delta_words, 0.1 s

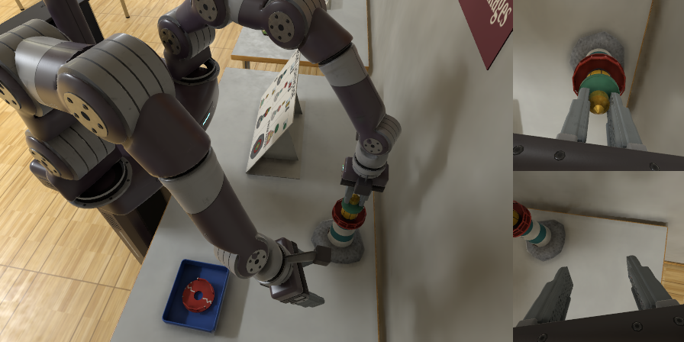R 88 633 223, 54 83 8, 15 0 -99, 68. L 227 682 448, 0 100 1, 97 1 -25, 24. Base. Camera 917, -2 78 62, 100 3 0

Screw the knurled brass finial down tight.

R right 0 L down 1 cw 15 close 11 B500500500
